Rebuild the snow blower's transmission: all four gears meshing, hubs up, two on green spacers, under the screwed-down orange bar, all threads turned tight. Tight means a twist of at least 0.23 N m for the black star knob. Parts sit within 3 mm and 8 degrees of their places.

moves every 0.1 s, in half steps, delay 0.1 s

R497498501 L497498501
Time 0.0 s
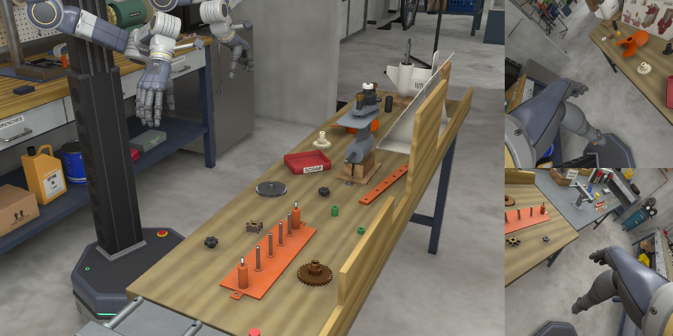C526 R437612569502600501477501403096t515488623i521606624m504606625r487607622l472604602e405589658 L486610662501600498449498414096t515512623i521394624m504394625r487393622l472396602e495545709

hold
Li501500500r500511501l500502501
R496500499 Li502500500m501500500r500542494l502524507
Li502500500m502500500r502563467l506554496
Lr503549448l507560468
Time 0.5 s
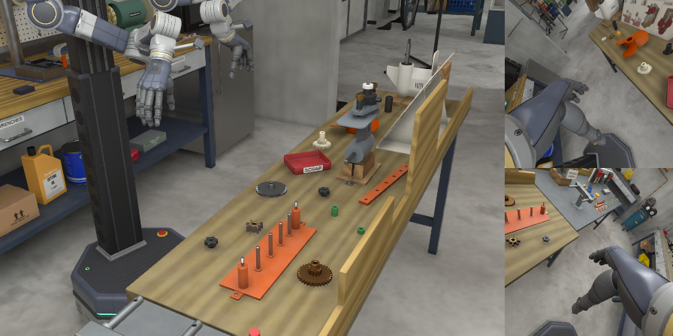C526 R437612569502600501477501403096t515488623i521606624m504606625r487607622l472604602e405588658 L486610662500600498449498414096t515512623i523395624m505394625r487425619l473413608e495545709

Lr502521458l505536455
Ll501510466
Ll500499485
Lr500500498
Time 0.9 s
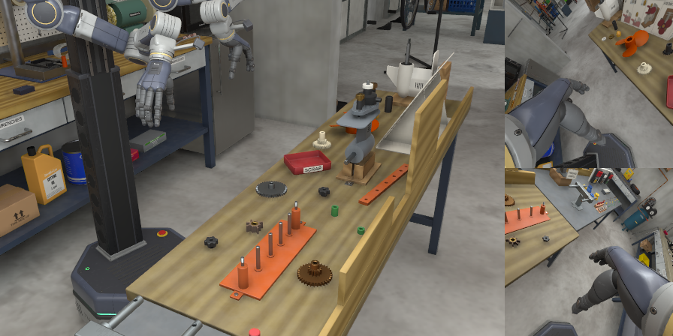C526 R437612569502600501477501403096t515488623i521606624m504606625r487607622l472604602e405589658 L486610662500600498449498414096t515512623i523394624m506394625r490461570l478462564e495545709

Lr500500498l500499497 B502498500
Lr500500498 B508494500
Lr500500498 B517489500
L496500492l501500500 B525483500
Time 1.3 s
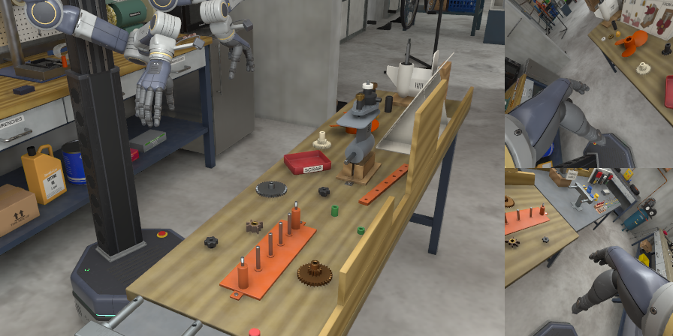C526 R437612567502600500477501403096t515488623i521606624m504606625r487607622l472604602e405589656 L486610660501600497449498414096t515512623i523394624m506394625r490461568l478461560e495545708

B532478500
Lr500499499 B538473499
B543469499
B548466500
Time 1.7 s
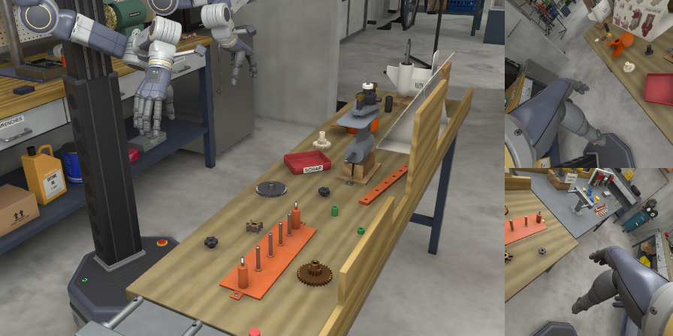C526 R440613547502600501477501403096t515488623i521606624m504606625r487607622l472604602e408589640 L489610640500600498449498414096t515512623i523394624m506394625r490460567l479461560e498545690

B551465500
B553463500
B554462499
B554462499
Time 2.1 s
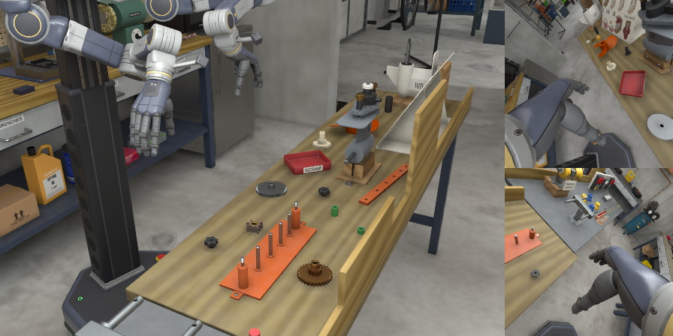C526 R444612519502600501477501403096t515488623i521606624m504606625r487607622l472604602e412589613 L493610612500600498449498414096t515512623i523394624m506394625r490460566l479461560e502545663

B552464500
B549466500
B545469499
B540472499
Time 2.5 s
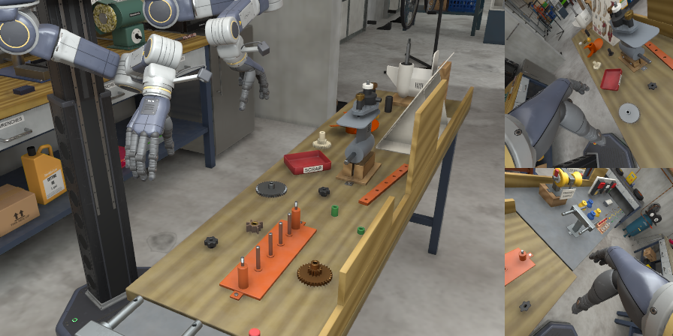C526 R448613491502600501477501403096t515488623i521606624m504606625r487607622l472604602e416589585 L497610584500600498449498414096t515512623i523394624m506394625r490460566l479461560e506545635

B534476500
B527481500
B520486500
B512492500
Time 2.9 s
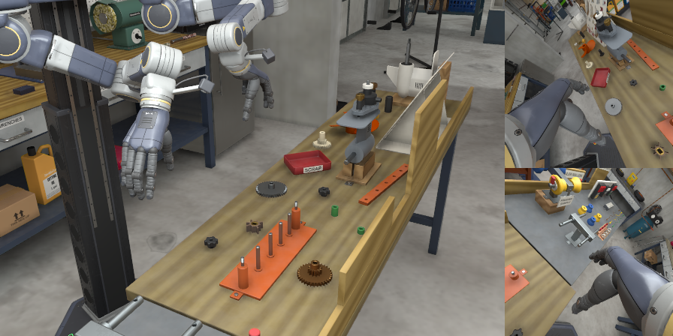C526 R450613474502600501477501403096t515488623i521606624m504606625r487607622l472604602e419589566 L500610567500600498449499414096t515512623i523394624m506394625r490460566l479461560e509545616

B504497500
hold
hold
hold
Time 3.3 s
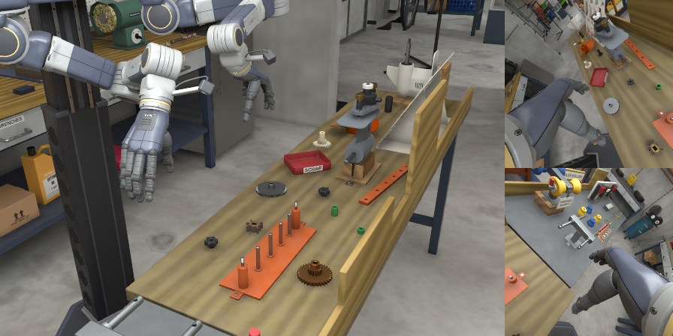C526 R451612473502600501477501403096t515488623i521606624m504606625r487607622l472604602e419589562 L500610565500600498449498414096t515512623i523394624m506394625r490460566l479461560e509545613

hold
hold
hold
hold
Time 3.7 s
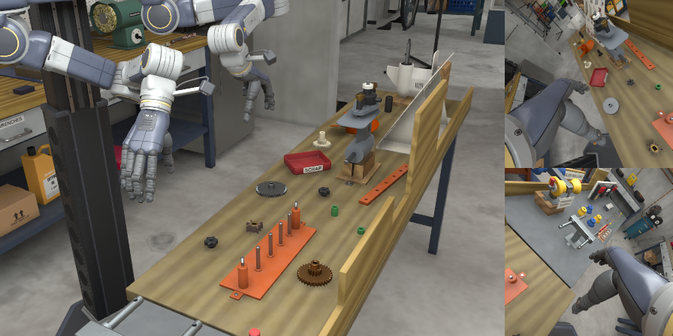C526 R451613472502600501477501403096t515488623i521606624m504606625r487607622l472604602e420589562 L500610565500600498449498414096t515512623i523394624m506394625r490460566l479461560e509545612

L497498503
hold
L496500499
R496510499e501510496 L496510499e501512498
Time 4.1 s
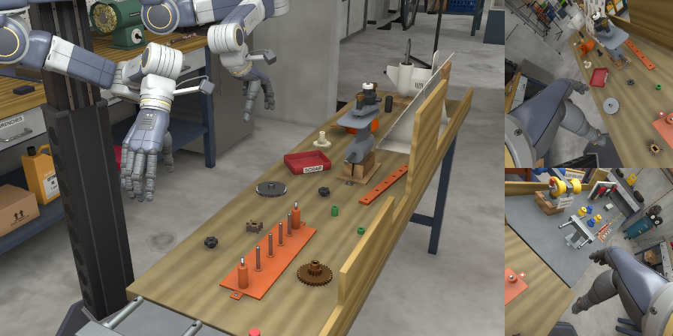C526 R451612472502600501477501403096t515488623i521606624m504606625r487607622l472604602e420589562 L500610565500600498449498414096t515512623i523394624m506394625r490460566l479461560e509545613

R496528499e501526498 L496524499e500528500
R498542499e501538498 L497538501e500540500
R497548501e499544497 L497548501e501546498
R497544501e499544497 L497546501e501544498
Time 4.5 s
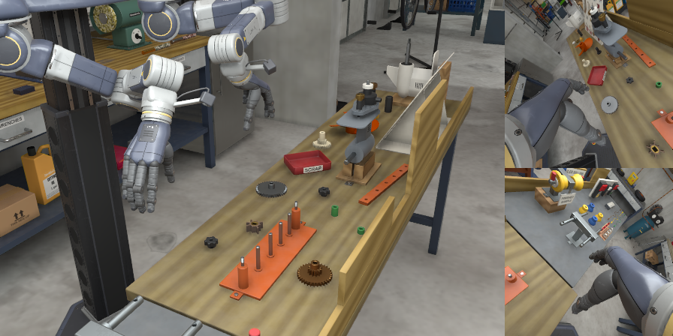C526 R451620472502600501477501403096t515488623i521606624m504606625r487607622l472604602e419594562 L500617565500600498449498414096t515512623i523394624m506394625r490460566l479461560e509551612

R497538501e501540498 L496538501e501540498
R496536501e503538499 L496536501e501538498
R496536499e503538499 L498536499e501538498
R498530499e505534498 L498528499e500534500
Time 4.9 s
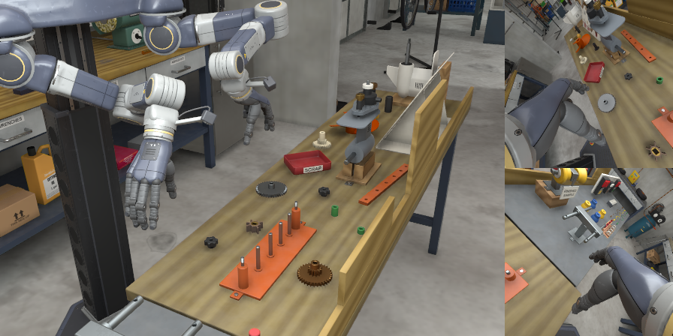C526 R451629472502600501477501403096t515488623i521606624m504606625r487607622l472604602e419603562 L500627565500600498449498414096t515512623i523394624m506394625r490460566l479461560e510560612

R498514499e505520498 L497512501e500520500
hold
R496498501
hold
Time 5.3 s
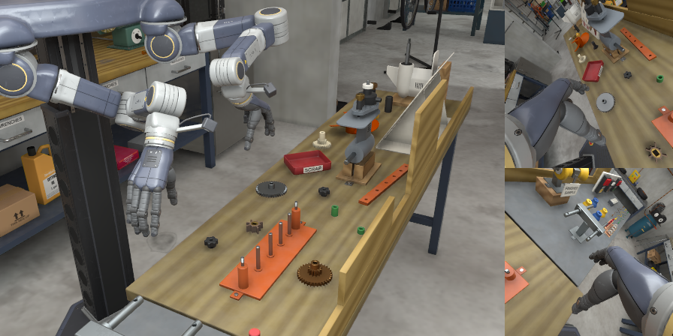C526 R451632472502600501477501403096t515488623i521606624m504606625r487607622l472604602e420608562 L500630565500600498449498414096t515512623i523394624m506394625r490460566l479461560e509564613

hold
L506506494500506500500t500498501i500504501m500502500e499494496
L517510489500512500500t500490501i500514501m500511500e498486493
L527516482500520500500t500489501i500514501m500512500e498490493
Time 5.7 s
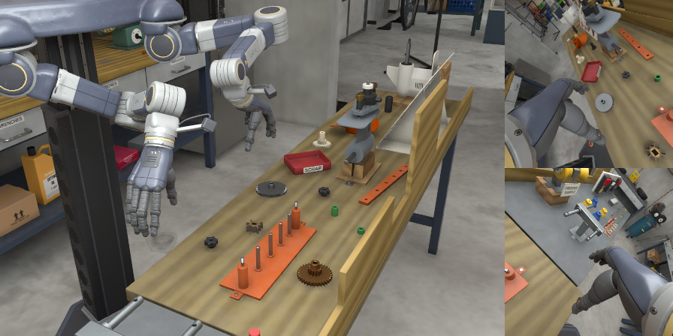C526 R451632472502600501477501403096t515488623i521606624m504606625r487607622l472604602e420608562 L502631564500600498445498417094t515508624i523401626m506398625r490460566l479461560e509563612

L538522475500526500500t500487501i501511500m500512500e499498491
L543526473501532498500t500488500i501511500m500512500
L548526470501534498500t500488500i500511500m500512500
L549528468500536500500t500489500i500511500m500512500
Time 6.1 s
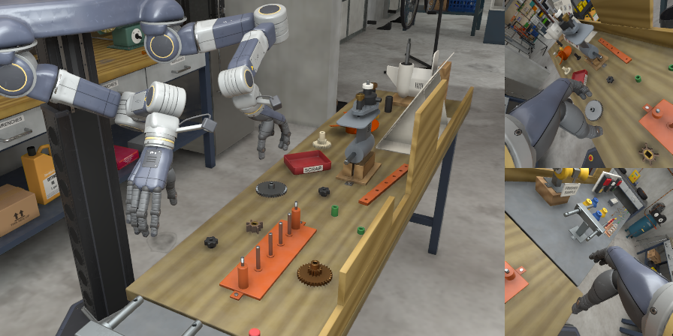C526 R451632472502600501477501403096t515488623i521606624m504606625r487607622l472604602e420608562 L511636559500600498429499429065t515494625i524416626m506413625r490460566l479461560e509563611

L549528468500536500500t500489500i500512500m500512500
L550528471501536498500t500490500i500505500m500511500e501502498
L551528469499536497500t500491500i500505500m500505500e501502498
L549528468498534499500t500497500m501504500e501508498
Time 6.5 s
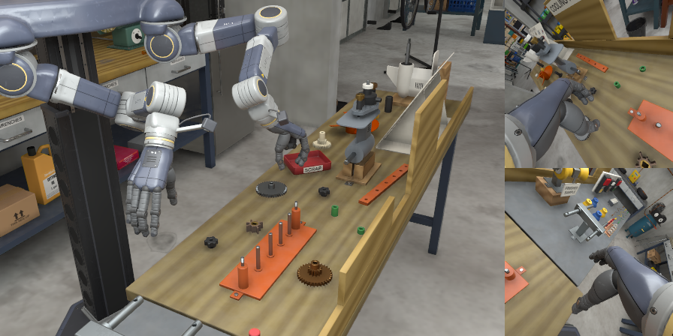C526 R451632472502600501477501403096t515488623i521606624m504606625r487607622l472604602e420608562 L523643552499600499413499452039t515481625i524427626m506427625r490460566l479461560e509564611

L549530468500534500500t500501500i500502500m501501500e502516501
L551528469499536497500t500495499i499504499m500504499r500500499l500500499e501516496
L551528469499536497500t500498500i500501500m500501500l500501500e501516496
L549528468498534499500e501520496
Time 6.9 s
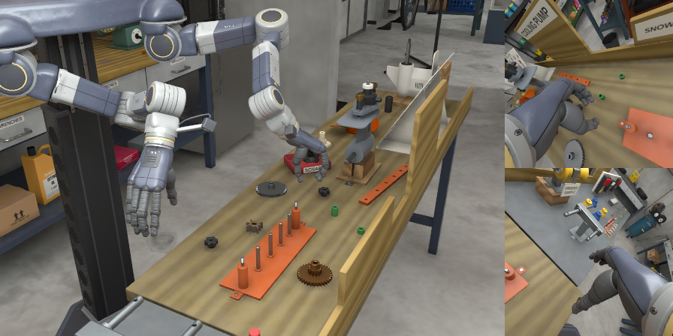C526 R451632472502600501477501403096t515488623i521606624m504606625r487607622l472604602e420608562 L535650545499600500403499477031t515477624i523431625m506431625r490460566l479461559e510566611

L549528468498534499500e501522496
L551530469500536500500i500499500m500499500e501518492
L551528469500536500500l500499500
L549528468498534499500
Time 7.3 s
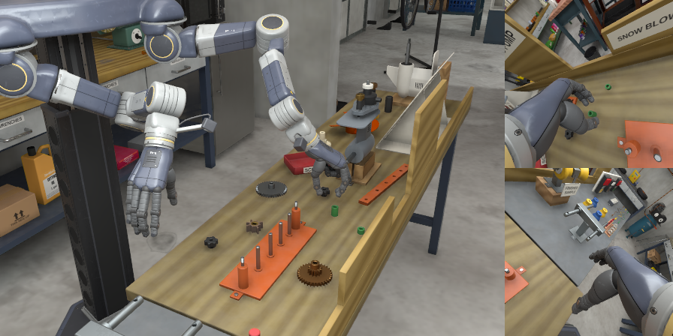C526 R451632472502600501477501403096t515488623i521606624m504606625r487607622l472604602e420608562 L547657538499600501400499504032t515477625i524430626m507430625r490460566l479462560e510570610

L549528468499534497500
L549528468499536497500
L546526469498534499500e498526476
L538524475498528499500
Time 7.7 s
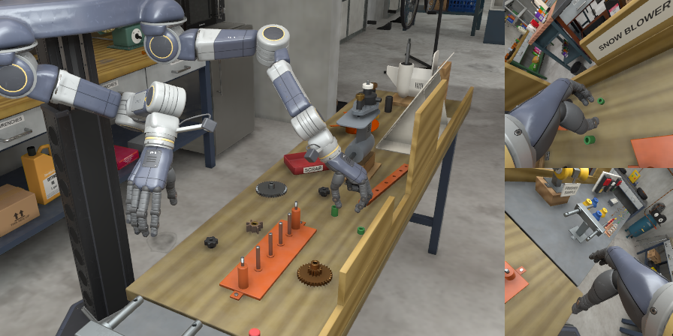C526 R451632472502600501477501403096t515488623i521606624m504606625r487607622l472604602e420608562 L559663531500600501405499531033t515477625i524430626m507429625r490460566l478461560e510577607

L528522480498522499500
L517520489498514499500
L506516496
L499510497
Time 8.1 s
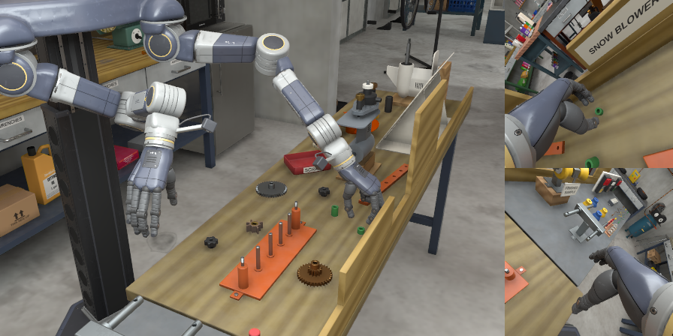C526 R451632472502600501477501403096t515488623i521606624m504606625r487607622l472604602e419608562 L565668527500600501411500545033t515477625i524430626m507429625r490460566l478461560e509582603

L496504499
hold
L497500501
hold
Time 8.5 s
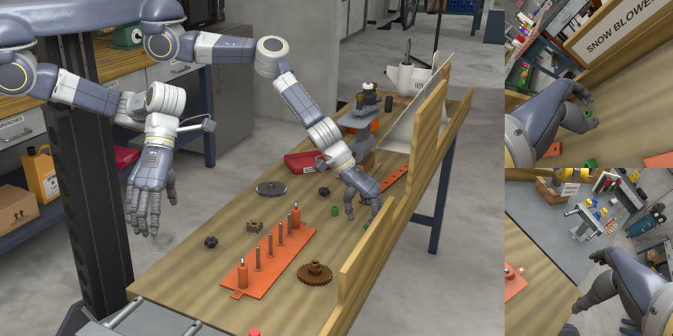C526 R451632472502600501477501403096t515488623i521606624m504606625r487607622l472604602e419608562 L565670527500600500410500544033t515477625i524430626m507429625r490460566l478461560e509583602

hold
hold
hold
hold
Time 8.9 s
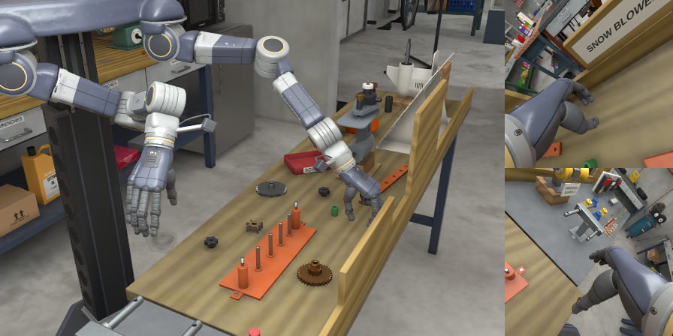C526 R451632472502600501477501403096t515488623i521606624m504606625r487607622l472604602e419608562 L565670527500600500410500544033t515477625i524430626m507429625r490460566l478461560e509584602

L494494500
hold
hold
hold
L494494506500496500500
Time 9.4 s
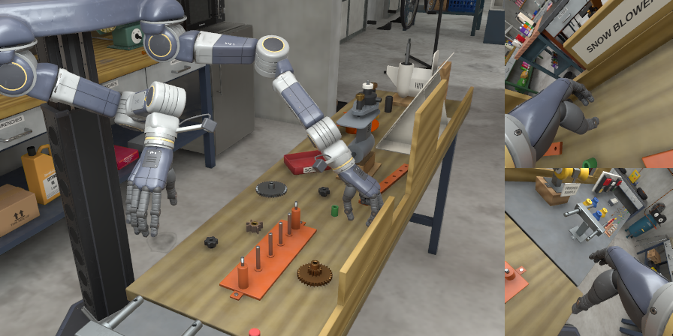C526 R451632472502600501477501403096t515488623i521606624m504606625r487607622l472604602e419608562 L564669527500600500410500544033t515477625i524430626m507429625r490460566l478461560e509583603

L491488514500490500500
L488480523500482500500
L485474531500476500500
L482470534500472500500e503468516
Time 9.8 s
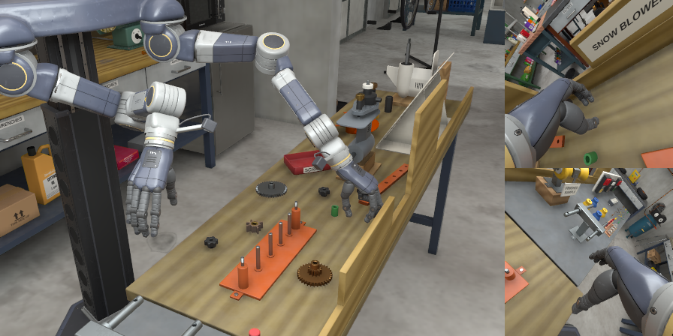C526 R451632472502600501477501403096t515488623i521606624m504606625r487607622l472604602e419608562 L563667530500600500407500537033t515477625i524430626m507429625r490460566l478461560e509581605

L481468538500468500500
L480466540500468500500
L480466540500468500500
L482470534502472501500
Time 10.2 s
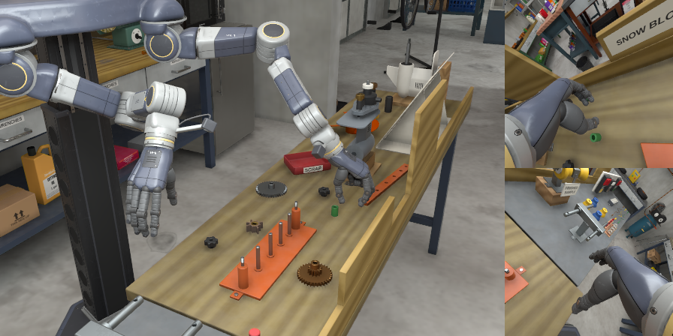C526 R451632472502600501477501403096t515488623i521606624m504606625r487607622l472604602e419608562 L560661538500600499401500515033t515477625i524430626m507429625r490460566l478461560e510574610

L486476529502476501500
L488482521500482500500
L491488514500488500500
L494492506
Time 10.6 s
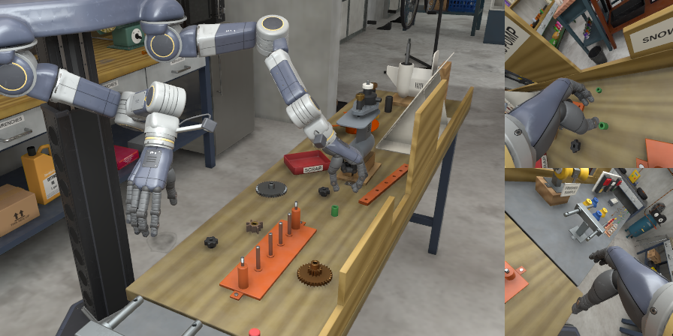C526 R451632472502600501477501403096t515488623i521606624m504606625r487607622l472604602e419608562 L557655545500600500400500496033t515477625i524430626m507429625r490460566l478461560e510571613

hold
hold
hold
hold
B501500500
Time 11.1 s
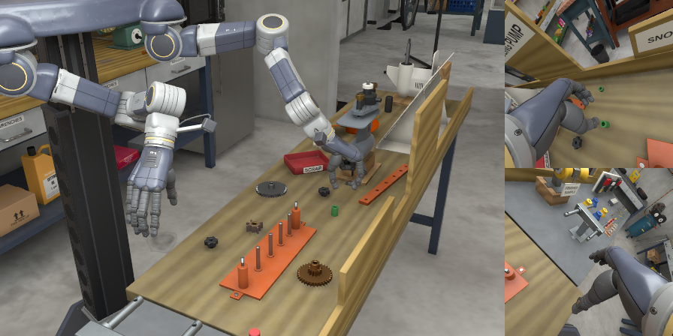C526 R451632472502600501477501403096t515488623i521606624m504606625r487607622l472604602e419608562 L556655545500600500400500494033t515477625i524430626m507429625r490460566l478461560e510570613

B507502500
B516505500
B521507500
Lr500500501 B516505500
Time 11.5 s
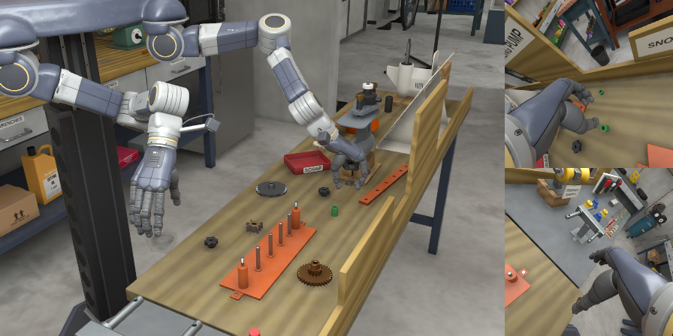C526 R454632470502600501477501403096t515488623i521606624m504606625r487607622l472604602e422608560 L560654543501600500400501494033t515477625i524430626m507429625r490460566l478461560e513571611

hold
hold
hold
hold
